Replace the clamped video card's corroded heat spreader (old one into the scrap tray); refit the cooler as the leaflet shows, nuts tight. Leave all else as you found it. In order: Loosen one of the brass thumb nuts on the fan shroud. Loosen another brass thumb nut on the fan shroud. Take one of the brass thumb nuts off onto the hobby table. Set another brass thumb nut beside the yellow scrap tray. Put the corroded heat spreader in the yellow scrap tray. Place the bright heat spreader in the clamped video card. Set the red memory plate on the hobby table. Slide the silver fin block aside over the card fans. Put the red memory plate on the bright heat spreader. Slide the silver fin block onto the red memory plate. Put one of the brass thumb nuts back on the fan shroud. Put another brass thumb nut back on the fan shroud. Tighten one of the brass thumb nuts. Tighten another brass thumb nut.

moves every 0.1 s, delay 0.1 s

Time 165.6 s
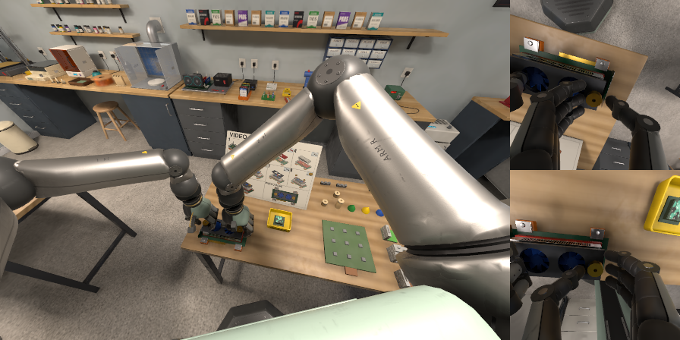C546 R485651323503600501598497521030t500475645i523523647m500523647r477523647e536526326 L452652329502600500402502480031t500525645i523478647m500477647r477477647e391553296 E490546

R501500499500457500500 L501499499500457500500
R501500499500478500500e502502501 L501499499500478500500
L501499499500494500500
hold
hold
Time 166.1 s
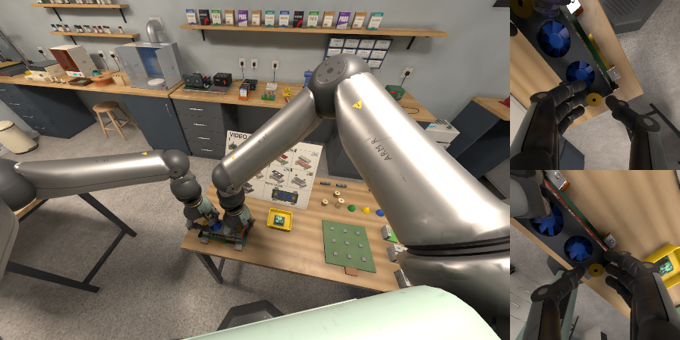C546 R485652323502600503575497566030t500475645i523523647m500523647r477523647e536526326 L452652329502600502424503435031t500525645i523478647m500477647r477477647e390555295 E490546

Rt500504500i500496500m500496500r500497500 Lt500497500i500503500m500504500r500503500
Rt500506500i500495500m500495500r500495500 Lt500495500i500505500m500505500r500505500
R501499499500501500500i500495500m500495500 L501499499500501500500m500505500
Rt500502500i500499500m500498500r500498500 L501499499500502500500t500495500i500504500m500505500r500505500
R501499499500503500500t500504498i500499499m500498499 L501499499500503500500t500499500i500501500m500501500r500501500
R501499499500506500500t500509496i500497498m500495498r500497498 L500499499500505500500t500497499i500501500m500503499r500501500
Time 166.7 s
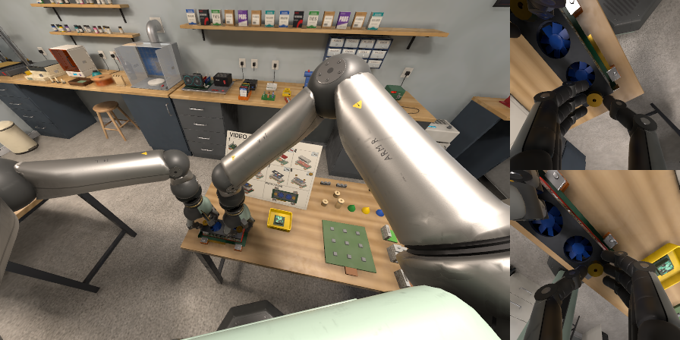C546 R485651323502600502576497564023t500480645i523518647m500520647r477518647e536526326 L452652329502600502422503437022t500520645i523483647m500481647r477483647e390555295 E490546

R501500499500512500500t500514494i500494498m500492497r500494498 L500499499500512500500t500493497i500503499m500505498r500502499
R501499500500521501500 L500499499500521500500t500491496i500504498m500507497r500504498e503494503
R501499500500534501500i500495499m500491497r500495499 L501499499500534500500
R502499500500546500500m500490497 L501499499500546500500t500492497i500504499m500510497r500504499
R502499500500554500500m500489497 L502499499500554500500t500491497
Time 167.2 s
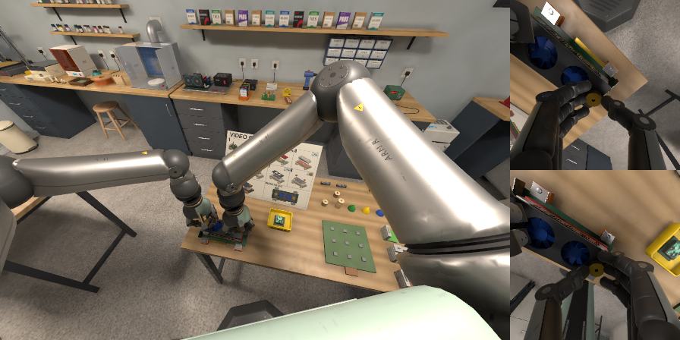C546 R485652323502600501596498527019t500483644i523512644m500520646r477512645e540531328 L452652329503600500404503474020t500518643i523486645m500480647r477486645e391552296 E490546

R502499500500557500500t500512496i500498500 L502499499501557500500t500490497i500503500m500512497r500503500e509487505
R503499500500560500500r500499500 L502498499501560500500i500503499r500503499
R503499499500560500500e510517504 L502498499500560500500t500489496m500512496
R503499499500559500500t500511496 L502499499500559500500t500489496m500513496
R502499498500559500500t500510496 L502499498500560500500t500490496i500501500r500501500
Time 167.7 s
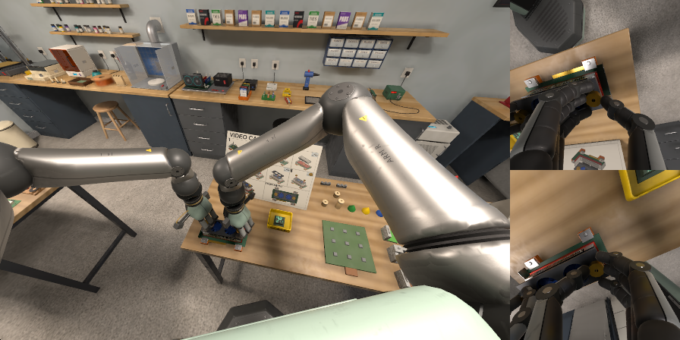C546 R485652323501600497569497428019t500483644i523510644m500520647r477511644e547540331 L452652329502600497431504572020t500517644i523490644m500480647r477490644e395546298 E490546

R502499498500560500500t500509497i500501500m500490497r500501500 L501499498500560501500t500491497
R502499498500559500500t500507498i500502501m500491498r500502501e511515502 L501499498500559500500e512486506
R502499497500559500500 L501499498500560500500t500492498i500499501m500511497r500499501
R501499497500559500500t500506498i500502501 L500499498501560500500
R501499498500559500500m500492498r500502501 L500499498501559500500t500493498i500498501m500510497r500498501
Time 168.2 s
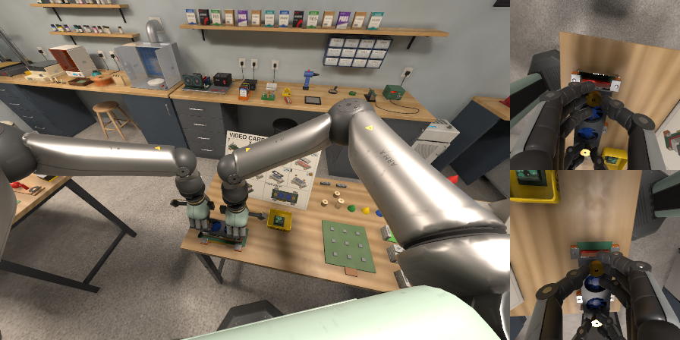C546 R485652323498600497465496406020t500482645i523511645m500520647r477512645e553549332 L452652329498600496536505593020t500518644i523490645m500480647r477490645e401539301 E490546

R500499498500560500500t500505498i500502500m500494498e507514500 L500499498500559500500t500494498m500508498e514484504
R500499497500559500500t500504498r500502500 L500499498500559500500t500495498i500498500m500507498r500498500e511488503
R500499497500558500500t500503499i500502500m500495498r500502500 L499499498501558500500t500496499i500497501r500498501e501498500
R499499498500558500500t500504499m500494498e500502500 L499499499501558500500t500497499m500507498r500498501e500501500
R499499498500556500500t500507498i500500501m500493498r500499500e498498500 L499499499500556500500m500508498e499502500
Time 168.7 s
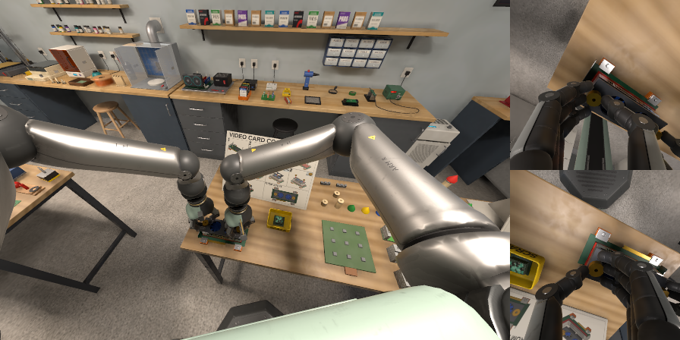C546 R485652323496600500402496480021t500482645i523513645m500520647r477514646e556555332 L452652329495600499598505520020t500518645i523488645m500480647r477488645e404534302 E490546

R499499498500557500500t500509497i500498500m500491498e496497500 L499499499500557500500r500499500
R499499499500556500500r500498499e495498500 L500499499500556500500m500507498
R499499499500537500500 L500499499500537500500
R500499499500515500500t500507498m500493498 L500499499500515500500
Rt500506498i500501500r500501501 Lt500494498
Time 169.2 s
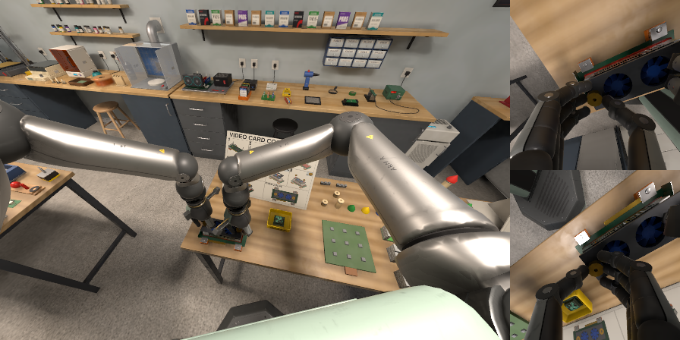C546 R485652323497600502427496568020t500482645i523512645m500519647r477513645e554554332 L451652329496600502573504432021t500519645i523487646m500481647r477486646e405531301 E490546

Rt500505498m500494498 Lt500493498i500501500m500507498r500501500
Rt500504499r500502501 L500499500501500500500
Ri500501500
R499499499t500504499 L500499500500500500500
R499499500
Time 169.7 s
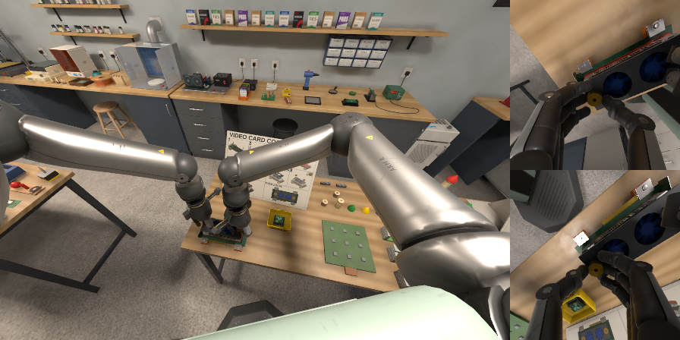C546 R485652323497600502428496569020t500482645i523513646m500520647r477515646e554554332 L451652329496600502571504430020t500519645i523487646m500481647r477487646e405531301 E490546

Lt500495499m500506498
Li500499500r500499500
Lt500496499
hold
R499499499501499500500t500503499m500497499 L500499499500498500500t500497499m500503499
R499499499501494500500t500501500m500499500 L500499499500494500500t500499500m500501500
R500499499500486501500t500499500m500501500 L501500500500486500500t500501500m500499500
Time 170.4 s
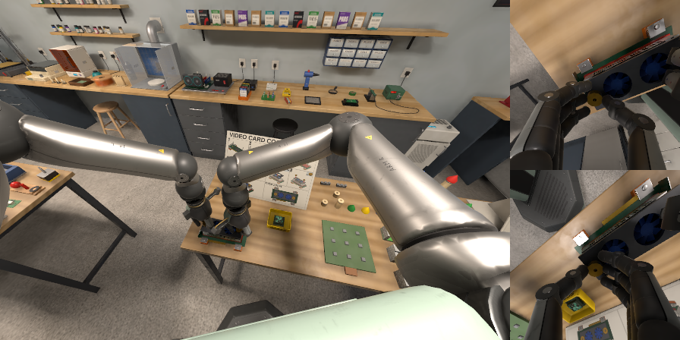C546 R485652323497600503427496568021t500481645i523514646m500519647r477515646e554554332 L451652329496600502573504432021t500520645i523487646m500481647r477486646e405531301 E490546

R500499500500475501500i500501500r500501500e500493501 L501500500500475500500
R501500500500464500500t500499500i500502500m500502500r500502500 L501499499500464500500t500501500i500499500m500499500r500499500
R500500500500452500500t500499500m500502500 L500499499500452500500t500502500i500498500m500498500r500498500
R500499500500445500500t500496499i500505500m500505500r500505500e498488500 L501499499500445500500t500504500i500495500m500495500r500495500
R501499500500443500500t500495499i500506501m500504500r500506501 L501500499500443501500t500505499i500492500r500492500
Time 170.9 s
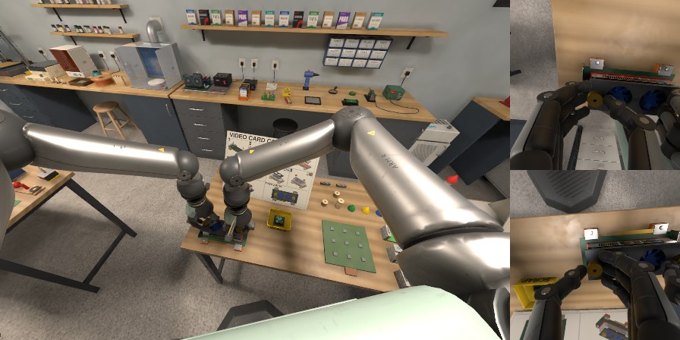C546 R485652323496600500400496508025t500478646i523515646m500521647r477516646e554551332 L452652329496600499600504491025t500522645i523485646m500479648r477485646e403535301 E490546

R501499499500443500500i500506501m500502500e494485499 L500500500500443501500t500503499m500498499
R501499499500442500500t500498500 L500499500500443500500i500495501r500495501
R500499500500442500500i500503501m500499500r500502500 L500499499500443500500e494511498
R499500500500443500500t500501500i500502500 L500500499500443501500
R500499499500442500500e487485497 L500499499500441501500i500499500
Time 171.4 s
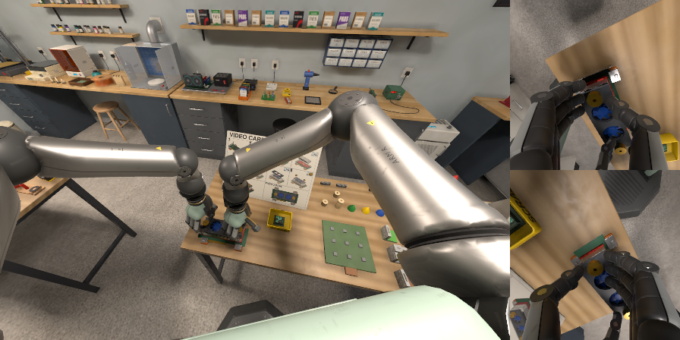C546 R485652324498600497456496410031t500475645i523522647m500524647r477522647e549541331 L452652329497600496545505589031t500525645i523478647m500477647r477477647e398544300 E490546

R500499499500443500500 L500499499500442500500
R500499499500442500500e484484495 L500499499500442500500
R500499499500441500500 L500500498500442500500
R500499499500441500500e483481493 L500499499500442501500e493511497
R501499499500443500500 L500499499500443501500
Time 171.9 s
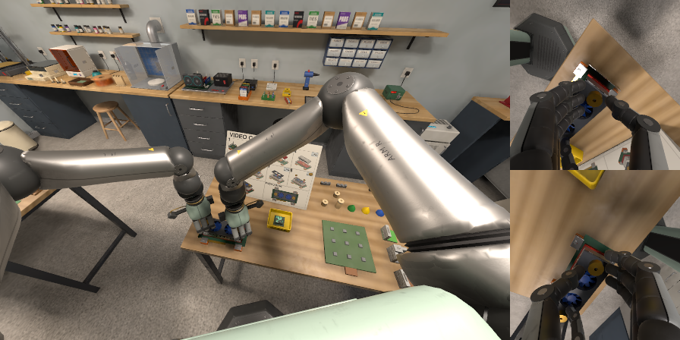C546 R485652323502600497560497420030t500475645i523523646m500523647r477523647e541532328 L452652329501600496441503581031t500525645i523477647m500477647r477477647e394551297 E490546

R501499499500443501500 L500500498500443500500
R501499498500443500500 L501499498500442500500e496505498
R501499498500442500500e491494496 L501499499500442500500e499497499
R501499499500443500500e498499500 L501499499500443500500
R501500499500442501500e499500500 L501500498500441500500e499504499
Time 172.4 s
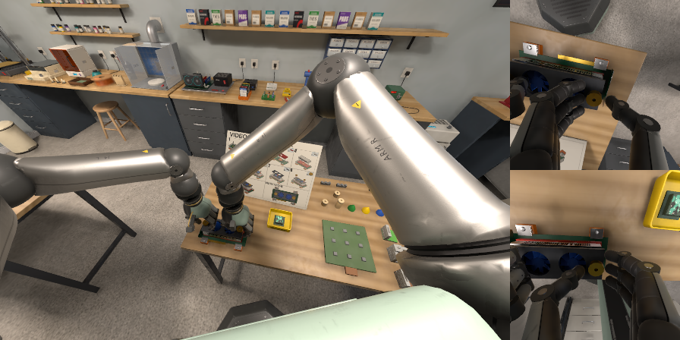C546 R485652323503600500600497505030t500475645i523523646m500523647r477523647e536526326 L452652329503600500400503497031t500525645i523477647m500477647r477477647e391553296 E490546

R502500498500442500500e502502501 L502500498500442501500e501498502
R501499499500452500500 L502498499500452500500
R501499499500473500500 L501498499500473500500
R501499498500492500500
hold
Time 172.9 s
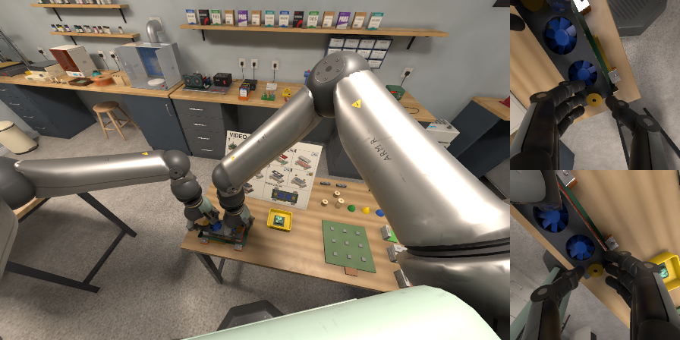C546 R485652323502600502567497574030t500475645i523523646m500523647r477523647e535525325 L452652329501600502431502427031t500525645i523477647m500477647r477477647e391554296 E490546

L501499499500500500500
R501499500
hold
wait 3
R502500499
hold
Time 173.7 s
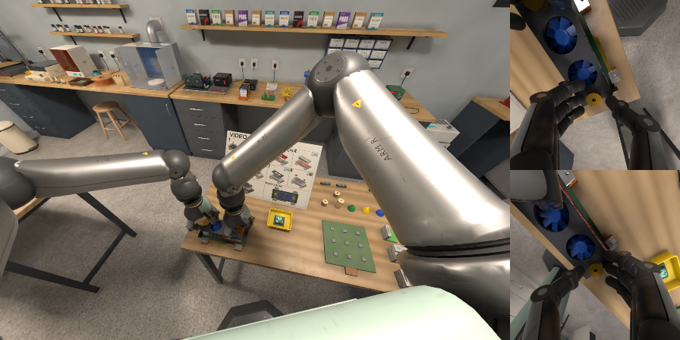C546 R485652323502600502568497573030t500475645i523523646m500523647r477523647e535525325 L452652329501600502431502427031t500525645i523477647m500477647r477477647e391554295 E490546

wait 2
Rt500503500i500498500m500496500r500497500 Lt500498500i500503500m500503500r500503500
Rt500505500i500495500m500494500r500495500 Lt500496500i500505500m500505500r500505500
R501499499500501500500t500505500m500494500r500495500 L501499500500501500500i500505500r500505500
R501499499500502500500t500505500i500495500m500495500r500495500 L501499500500502500500t500496501i500505500m500505500r500505500
R500499499500503500500t500502499i500500499m500498499r500499500 L501500499500503500500t500496501m500499500
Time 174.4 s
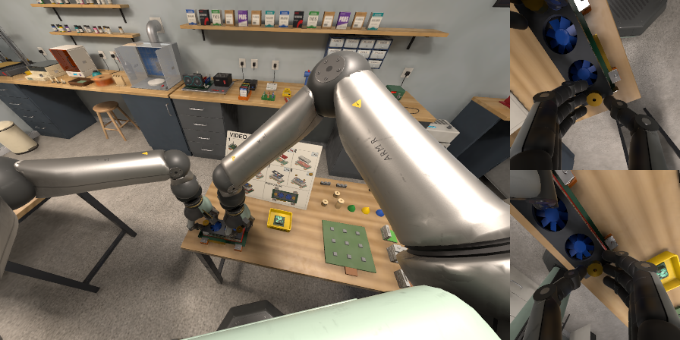C546 R485652323502600502569497572022t500479645i523518646m500519647r477518647e536525325 L452652329502600502430502428024t500522645i523482647m500480647r477482647e391554296 E490546

R500499499500505500500t500509497i500497499m500494498r500497499 L501500498500505500500t500501500i500501500m500501500r500501500
R500499499500512501500t500516493i500494498m500490496r500494497 L501499499500512500500t500495498i500502499m500504499r500503499
R501499499500521501500t500516493i500493498m500489496r500493497 L501499499501521500500t500491496i500504498m500508498r500504498e502494502
R501499500500534500500t500516494i500493498m500487496r500493498 L501499499501534500500m500506498
R501499500500545499500t500513495i500496499r500496499 L501499499500545500500t500491497i500504499m500508498r500504499
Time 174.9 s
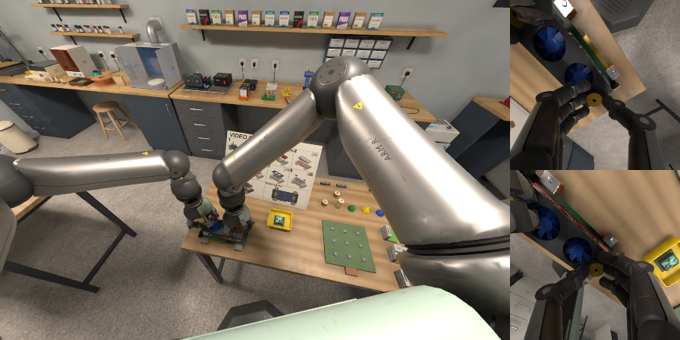C546 R485652323502600501589498546019t500483644i523512644m500520647r477511644e538528327 L452652329502600501411503455020t500518644i523486645m500480647r477487645e391552296 E490546

R502499500501553500500r500498500 L501499501500552500500
R502499500501556500500t500510496i500501500m500488496r500501500 L501499501500556500500t500491497i500503499m500510497r500503499e508488505
R502499500500557500500t500508497i500502501m500489497r500502501 L502498500500558500500t500491497i500503499r500503499
R503499500500557500500t500506498i500503501m500490497r500503501 L502498500500558500500t500490496i500503499m500512496r500503499
R502499499500558500500t500506498i500503501 L502499500501557500500
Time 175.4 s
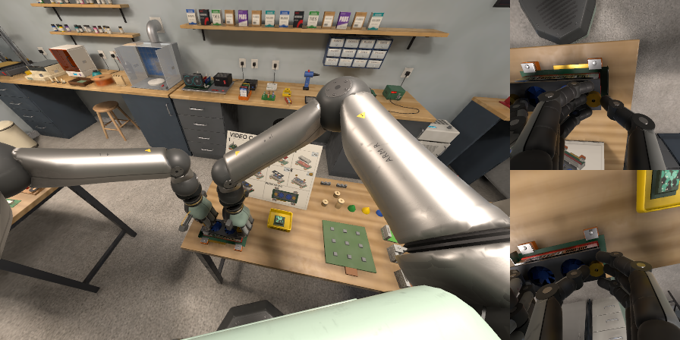C546 R485652323503600498590497457019t500483644i523511644m500520647r477510644e543535330 L452652329502600498410503544019t500517644i523490644m500481647r477490644e393547297 E490546

R502499499500558500500t500505498r500502501e513516504 L502499499501557500500t500491497i500501500m500511497r500501500e513487507
R502499499500557500500i500502501r500502501 L502498499500558500500t500493498i500500501
R502499499501556500500 L502498499500557500500t500494498i500499501m500510497r500499501
R502499498501558500500 L502499499500558500500m500508498r500498501
R501499498500556500500t500507498e511514502 L502499498501556500500t500496499i500498501m500507498e513486505
